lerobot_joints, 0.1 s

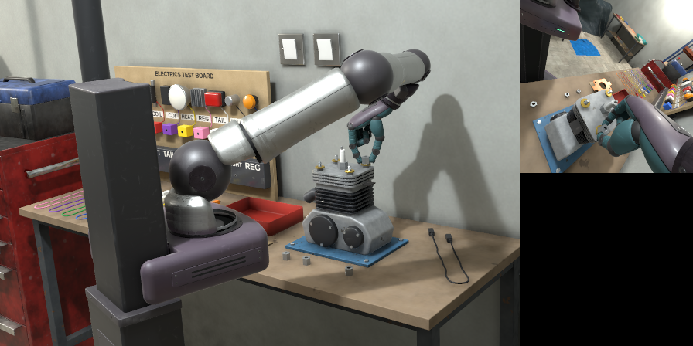R joints 24 66 70 62 -24 94 -105, 558 125 1018, 1 1 -100, -73 69 0, 5, tips 16 33 124, 15 60 126, 6 45 63, -10 43 56, -22 41 51. Torso joints 695. Base. Camera -523 -1169 1451, 50 82 -26, 84 -54 -7
{"j1.pos": 24.0, "j2.pos": 65.8, "j3.pos": 70.1, "j4.pos": 61.8, "j5.pos": -23.6, "j6.pos": 94.5, "j7.pos": -104.7, "grip.pos": 5, "thumb_x.pos": 15.9, "thumb_y.pos": 32.7, "thumb_z.pos": 123.7, "index_x.pos": 15.5, "index_y.pos": 60.1, "index_z.pos": 125.8, "middle_x.pos": 6.2, "middle_y.pos": 45.3, "middle_z.pos": 62.6, "ring_x.pos": -10.0, "ring_y.pos": 42.8, "ring_z.pos": 56.1, "little_x.pos": -22.0, "little_y.pos": 41.5, "little_z.pos": 51.0, "t1.pos": 695.4, "forward.pos": 0.0, "left.pos": 0.0, "turn_left.pos": 0.0}

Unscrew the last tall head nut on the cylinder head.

{"j1.pos": 19.9, "j2.pos": 67.1, "j3.pos": 69.8, "j4.pos": 57.0, "j5.pos": -26.3, "j6.pos": 102.4, "j7.pos": -112.9, "grip.pos": 0, "thumb_x.pos": 15.9, "thumb_y.pos": 40.2, "thumb_z.pos": 121.7, "index_x.pos": 17.5, "index_y.pos": 49.6, "index_z.pos": 122.3, "middle_x.pos": 6.4, "middle_y.pos": 44.8, "middle_z.pos": 63.2, "ring_x.pos": -10.2, "ring_y.pos": 43.2, "ring_z.pos": 56.5, "little_x.pos": -21.4, "little_y.pos": 41.7, "little_z.pos": 51.8, "t1.pos": 695.5, "forward.pos": 0.0, "left.pos": 0.1, "turn_left.pos": 0.0}
